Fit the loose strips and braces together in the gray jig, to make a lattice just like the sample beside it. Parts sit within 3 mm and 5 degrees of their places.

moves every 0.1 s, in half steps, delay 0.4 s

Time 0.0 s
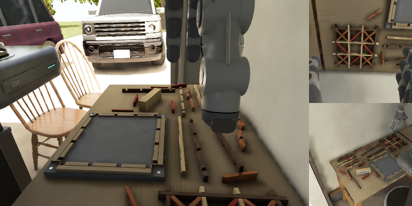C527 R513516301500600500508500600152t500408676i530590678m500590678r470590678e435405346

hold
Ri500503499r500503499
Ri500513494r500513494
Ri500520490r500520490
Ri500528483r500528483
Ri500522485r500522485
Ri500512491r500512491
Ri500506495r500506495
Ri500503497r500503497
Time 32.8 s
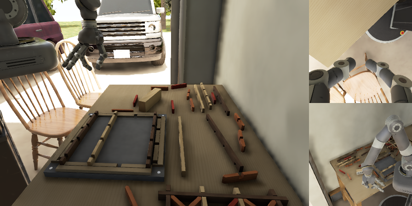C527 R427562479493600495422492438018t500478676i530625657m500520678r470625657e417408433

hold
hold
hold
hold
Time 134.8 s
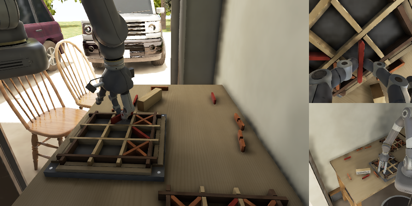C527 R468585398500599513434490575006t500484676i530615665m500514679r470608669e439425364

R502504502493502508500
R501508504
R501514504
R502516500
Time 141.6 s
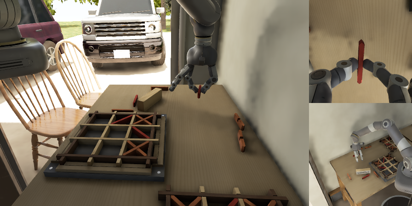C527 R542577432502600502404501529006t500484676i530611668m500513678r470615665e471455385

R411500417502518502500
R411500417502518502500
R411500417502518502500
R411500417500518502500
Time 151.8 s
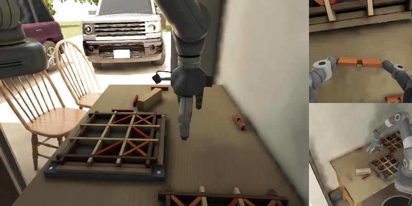C527 R522583377502600502525498597091t500440676i530605671m500554678r470605670e456441365

Rt500497500m500503500
R500498500t500496500m500504500
R500488500t500493500i500504498m500508500r500504498
R500478500t500495500i500511493r500511494
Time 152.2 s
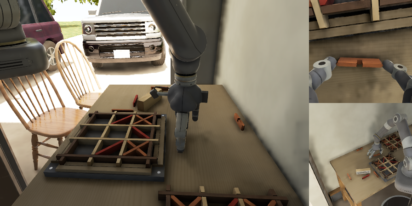C527 R521594377501600502525498597092t500440676i530605671m500555678r470605671e460447365

R500466500t500497500i500514490m500505500r500515490
R500462500i500513490r500513491
R500466500i500509492r500509493
R498476500i500506495r500505495
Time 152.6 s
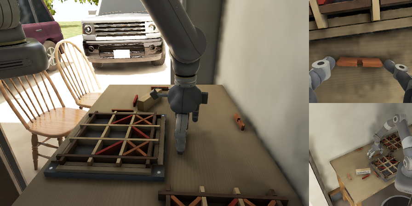C527 R521593377501600502525498597100t500436676i530606671m500559678r470605670e460447365

R500488500
Rr500502498
Rr500503497
Ri500501500r500503497
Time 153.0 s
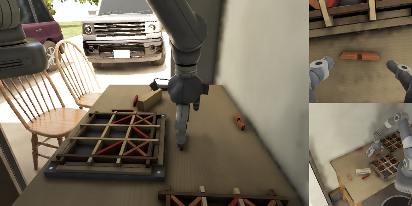C527 R521586377501600502525498597107t500434676i530621660m500564678r470622659e456442365

R500494500t500501500m500499500r500505496
R500478500r500503497
R512466508500498498500
R544466523499496494500r500505496
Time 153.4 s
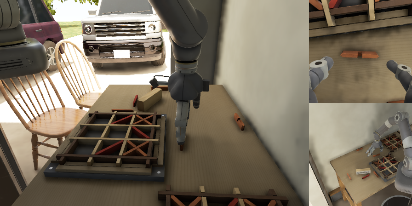C527 R521584377501600502525498597107t500434676i530624657m500564678r470621661e456441365

R576476539498492490500r500503497
R594490548495490487500
R601498550495490485500r500505496
R601500550497490484500r500503497
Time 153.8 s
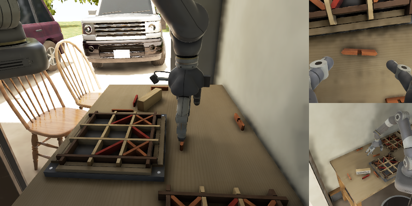C527 R522580377502600502525498597106t500434676i530625657m500563678r470620661e454439366

R601500552499490484500e538546527
R603502550499488484500r500505496
R596508547499490484500r500503497
R582522542499492486500
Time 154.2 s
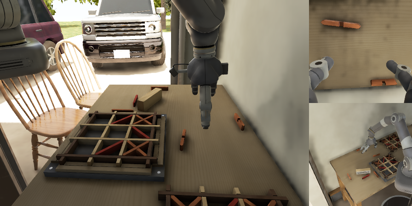C527 R541577387511599499518499598106t500434676i530625657m500563678r470619662e461443373

R562532530498494488500r500505496
R532534514498496492500r500505496
R511526504
Rr500504497
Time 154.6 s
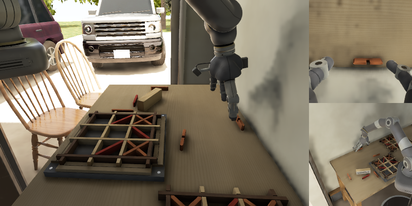C527 R564578398521598500510498599106t500434676i530625657m500563678r470621661e469455380

hold
hold
R510512498t500502500m500498500
R520526498t500505500i500496504m500494500r500498502
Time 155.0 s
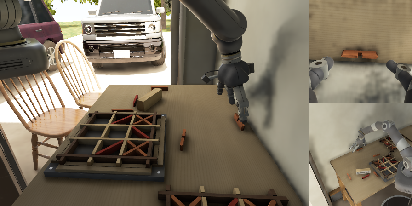C527 R572584403525597499507499600106t500434676i530625657m500563678r470623659e474464384

R516538501t500501500i500499500m500499500r500501499
R506540501i500500499m500501500
R500530500i500502498
R502516498t500503500m500496500
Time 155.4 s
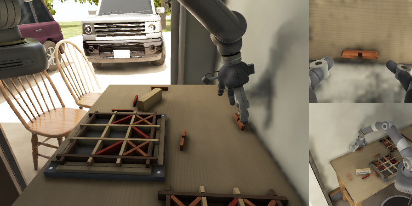C527 R573585403526597500507499600106t500434676i530625657m500563678r470624658e475465384

R500508500t500505500
R500504500t500506500
Rm500495500
Rm500495500
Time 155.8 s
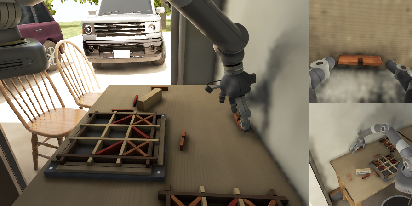C527 R576593402526597500507499600103t500436676i530624657m500562678r470623658e477472385

Rt500497500m500499500
Rt500501500i500497503m500496500r500499500
R498496500t500502500i500493506m500495500r500496503
R498478500t500505500i500493506m500493500r500495504
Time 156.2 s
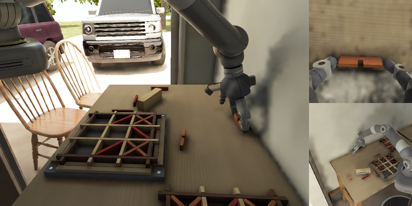C527 R576595402526597500507499600093t500440676i530625657m500557678r470623658e477473385

R496456499i500492506m500493500r500497503
R476428495i500492506r500499501
R453414490i500492506
R423438486502500498500i500492505
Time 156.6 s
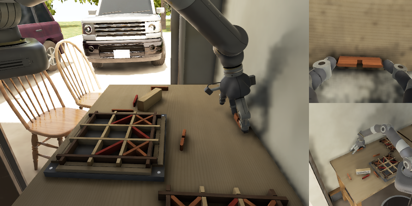C527 R575594402526597500507499600092t500439676i530621661m500555678r470617664e477473385

R398478481502500498500i500495503r500499501
R385500477500500498500e448420484
R379504477500500498500i500498501e448426495
R398528481500500498500e469456509
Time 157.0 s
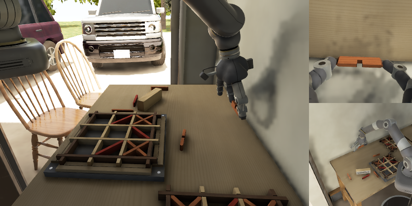C527 R568578401527596500507499600091t500440676i530611667m500554678r470615665e472458383

R432560486e502498520
R468572494e523524522
R489562498m500494500e528532519
R498542500t500502500m500497500e521526514
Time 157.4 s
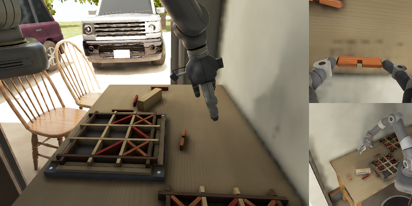C527 R543578396530595500507498600091t500440676i530607670m500554678r470614666e460439380

R500524500t500499500m500501500e514518509
R500512500t500498500m500502500e508508507
Rt500497500m500503500e503502503
R498496500t500496500m500504500
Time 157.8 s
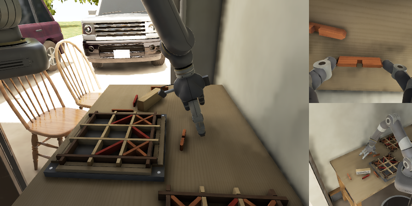C527 R536592394530595500507498600091t500440676i530606670m500554678r470614666e463442384

R500486500t500494500i500507496m500508500r500504497
R500474500t500496500i500513492r500507494
R500462500i500514490r500507494
R500462500i500511492
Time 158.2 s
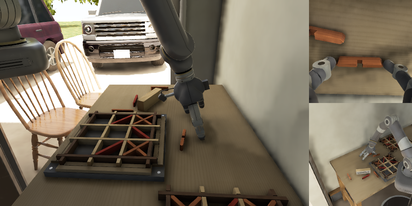C527 R536594394530595500507498600096t500438676i530606670m500557678r470614666e465444386

R500468500i500507494r500508493
R500480500
Ri500502498r500505496
Ri500503497r500504496
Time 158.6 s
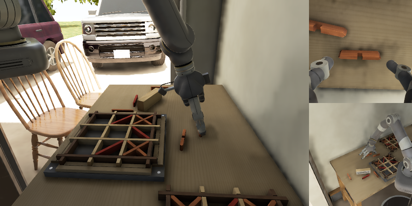C527 R536588394530595499507498600107t500434676i530619662m500564678r470617663e462441384

Rr500502498
Rt500502500m500499500
R500490500t500510500i500503497m500491500
R500476500t500512500m500489500
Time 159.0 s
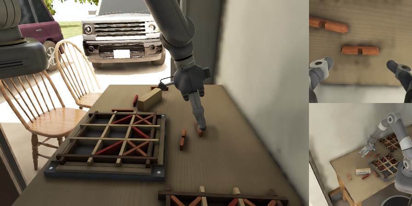C527 R536585394530595500507498600107t500434676i530622660m500564678r470623659e460438383

R500466502500514502500m500489500
R500466502503534505500t500506500m500488500
R503476505504548509500t500504500m500488500e498494519
R503492503506556511500t500505500m500488500
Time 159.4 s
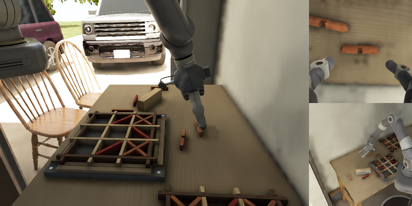C527 R536583394530595500507498600098t500438676i530621660m500560678r470624657e459438383

R503500503508562510500t500508500m500488500
R503500503508562510500t500512500m500488500
R503500503508562509500t500512500m500487500
R503500503509562506500t500512500m500487500
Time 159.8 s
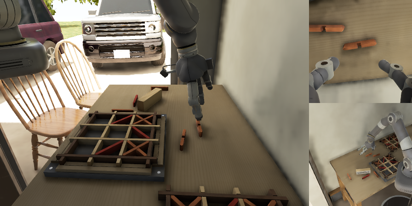C527 R536577395526597495529497596079t500445676i530621660m500547678r470624657e457434385

R502500502511562506500t500512500m500487500
R500500502513560503500t500512500m500494500
R500500502513560501500t500512500m500494500
R500500502512560499500t500512500
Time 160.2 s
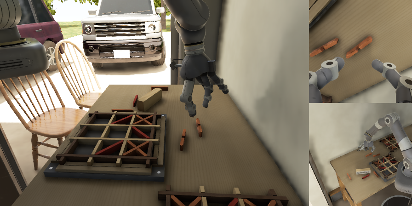C527 R537577396515599492571495571054t500456676i530621660m500533678r470624657e460437390

R502512502512554499500t500501500i500503497m500495499r500499500
R500530502510544498500t500501500i500504497m500499500r500500499
R500536500506528499500t500501499m500499499r500501500
R498530500t500506499i500501499m500495498r500499502
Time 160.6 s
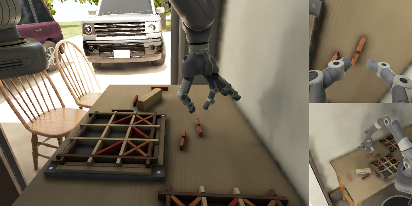C527 R537577396509600496597492523027t500471676i530621660m500521679r470624657e461438392

R500518500t500505500i500502498m500501500r500501500
Rt500501500i500501499
Rt500501500i500499501m500498500r500499501
Rt500501500i500501499m500501500r500500499
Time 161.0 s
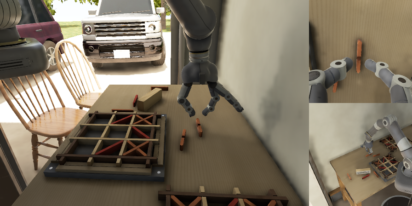C527 R537583396509600500599491494022t500473676i530624658m500518678r470625657e464442393

Rr500500499
R499508494i500500499m500499500r500500499
R499520486500502500500i500501500m500500501r500501499
R499532486t500501500m500498500
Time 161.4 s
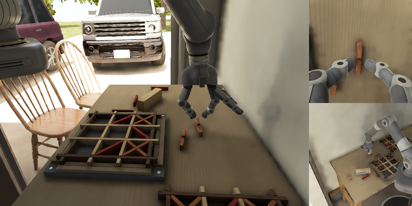C527 R537585396509600500599491494017t500477676i530624658m500517678r470624657e465443393

R500540492t500500501m500501500
R500534498t500502500m500501500
R500520500t500501500m500499500
R498510500t500505500m500496500
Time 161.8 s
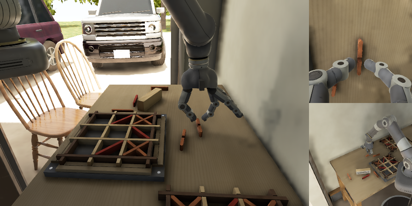C527 R537588395509600500599491494017t500478675i530624657m500518678r470624657e465444392

Rt500505500m500495500
R500502500t500505500m500495500
Rt500505500m500495500
Rt500505500m500495500
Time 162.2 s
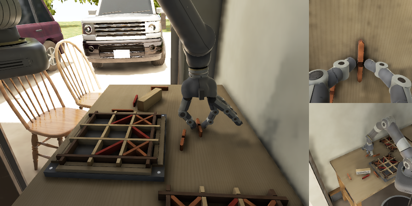C527 R537594394509600500599491493015t500479676i530625657m500517678r470625657e468449391

Rt500501499m500498499
Rt500503498i500496504m500495497r500497503
R500488500i500494505r500495504
R500470500t500504499i500493506m500494498r500494505
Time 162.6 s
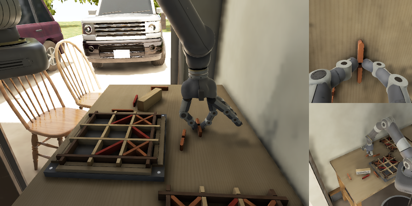C527 R537595394509600500599491493005t500484676i530625657m500513678r470625657e468449391

R500446500i500492506r500493506
R498426500i500492506r500494505
R500432500i500492506r500493505
R500454500i500493504r500492505
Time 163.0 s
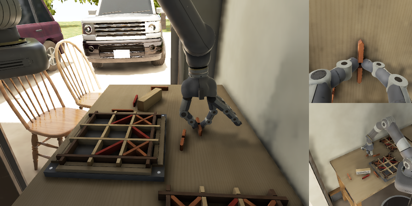C527 R537594394509600500599491494004t500484675i530622659m500512678r470622659e468449391

R500478502
hold
hold
hold
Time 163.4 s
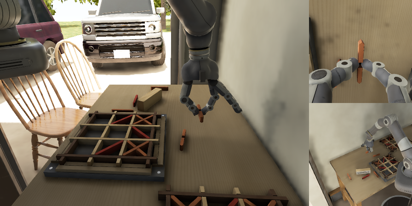C527 R537579394509600500599491494004t500484676i530612667m500512678r470613666e462440392

B498500500
B490500500
B476500500
B461500499
B451500499
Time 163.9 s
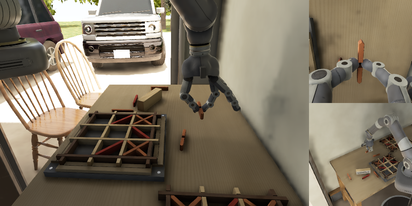C527 R537577394509600500599491494004t500484676i530608669m500512678r470609668e461438392

B446500499
B445500499
B449500499
R500498500 B458500499
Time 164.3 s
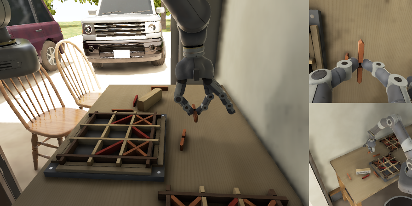C527 R529577389508600499599492494004t500484676i530608669m500512678r470609668e453438386

B470500499
B484500500
hold
hold
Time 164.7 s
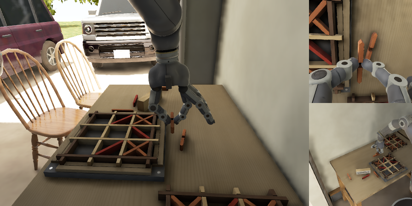C527 R511577376509600500599491493004t500484676i530608669m500512678r470609668e433438372

hold
hold
R496498499500498500500
R481500498500492500500
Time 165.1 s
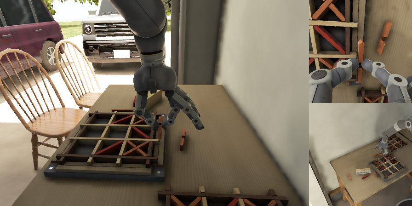C527 R502577369509600500599491493004t500484676i530608669m500512678r470609668e426438367

R458500495498484500500
R424498489496472499500
R397498485496460499500
R382500484496454501500
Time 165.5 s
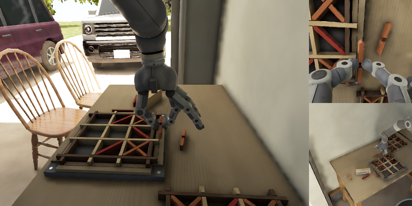C527 R502577369509600500599491494004t500484676i530608669m500512678r470609668e426438367

R380500483496454501500
R380500483496454499500
R380502484496454499500
R390508484496458499500
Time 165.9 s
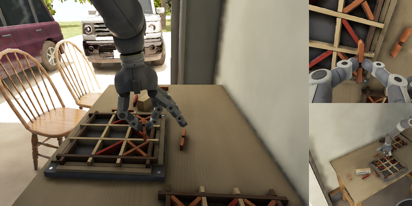C527 R490577368510600499599491511004t500484676i530608669m500512678r470609668e419430364

R407516485496464501500
R441524490498476500500
R473526498498490500500
R492518500498498502500
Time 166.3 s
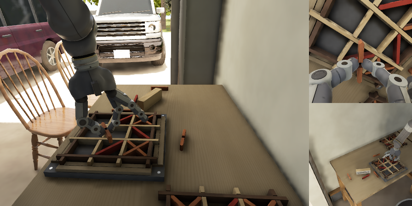C527 R460577363512599500586490550004t500484676i530608669m500512678r470609668e407420360

hold
hold
hold
R502506500
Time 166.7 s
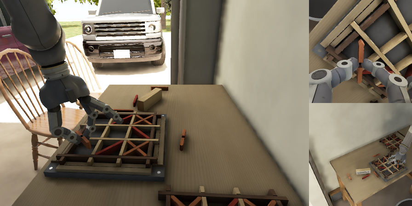C527 R446581361513599500575490566004t500484676i530608669m500512678r470609668e406419360

R502512500
R500514500
R500512500
R498506502
